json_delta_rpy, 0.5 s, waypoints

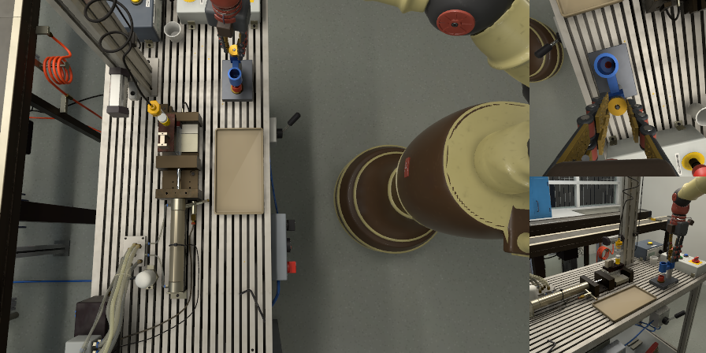R 757 -210 135, 1 0 -100, 100 -6 1, 28. Camera 610 251 985, 2 -15 -99, -99 -14 0

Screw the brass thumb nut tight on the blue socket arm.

{"arm": {"position": {"x": -0.8, "y": -0.4, "z": 0.0}, "rotation": {"roll": 0.4, "pitch": 0.1, "yaw": -63.8}, "grip": 0.00}}
